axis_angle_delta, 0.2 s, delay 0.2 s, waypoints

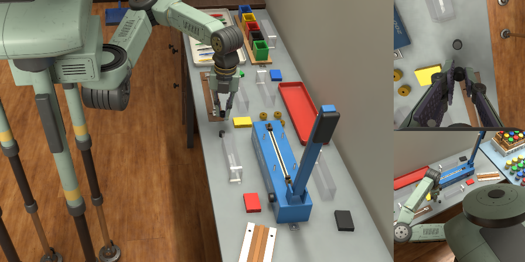R 561 40 69, 0 0 -100, -97 25 0, 15. Base. Camera 354 -1019 921, 9 75 -66, 99 -11 1

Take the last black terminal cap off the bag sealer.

position: -0.1 0.0 -4.6; rotation: 0.09 -0.54 -0.84 0.2; gripper: 0.8
base: 0.0 -0.1 0.0
